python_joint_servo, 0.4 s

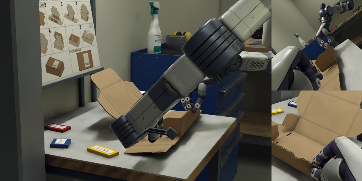R joints 2 38 -47 126 9 -53 58, 369 -48 78, -2 41 -91, 98 19 6, 0, tips 15 40 124, 20 52 126, 4 52 125, -13 49 121, -28 50 109. L joints 33 65 -78 82 -10 63 47, 380 243 70, 5 -67 -74, -5 74 -67, 0, tips 21 -44 80, 17 -48 125, 6 -43 74, -10 -41 66, -22 -39 59. Torso joints 802. Base. Camera -64 1410 477, 40 -89 -22, -91 -41 1
right.servo_j([0.026, 0.662, -0.823, 2.198, 0.158, -0.927, 1.004])
right.gripper.move(0.000)
right.move_thumb(0.015, 0.040, 0.124)
right.move_index(0.020, 0.052, 0.126)
right.move_middle(0.004, 0.052, 0.125)
right.move_ring(-0.013, 0.049, 0.121)
right.move_little(-0.028, 0.050, 0.109)
left.servo_j([0.571, 1.128, -1.365, 1.425, -0.183, 1.104, 0.821])
left.gripper.move(0.000)
left.move_thumb(0.021, -0.044, 0.080)
left.move_index(0.017, -0.048, 0.125)
left.move_middle(0.006, -0.043, 0.074)
left.move_ring(-0.010, -0.041, 0.066)
left.move_little(-0.022, -0.039, 0.059)
torso.move(0.802)
base.move(0.000, 0.000, 0.000)

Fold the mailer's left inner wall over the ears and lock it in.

right.servo_j([0.021, 0.665, -0.814, 2.233, 0.138, -0.940, 1.006])
right.move_thumb(0.012, 0.067, 0.111)
right.move_index(0.019, 0.031, 0.115)
right.move_middle(0.004, 0.051, 0.124)
right.move_ring(-0.011, 0.041, 0.117)
left.servo_j([0.510, 0.980, -1.355, 1.055, -0.152, 1.371, 0.706])
